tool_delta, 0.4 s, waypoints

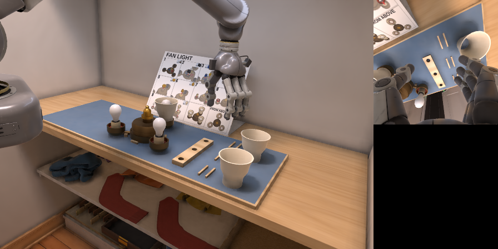R 135 277 862, 0 100 -2, 52 -2 -85, 104, tips 0 -65 176, 30 62 178, 0 62 178, -30 62 178. Base. Camera 440, 2 38 93, 100 -6 0

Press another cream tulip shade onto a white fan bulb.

R546617532502501500501t500500500i500501500m500500500r500500500 B500500500
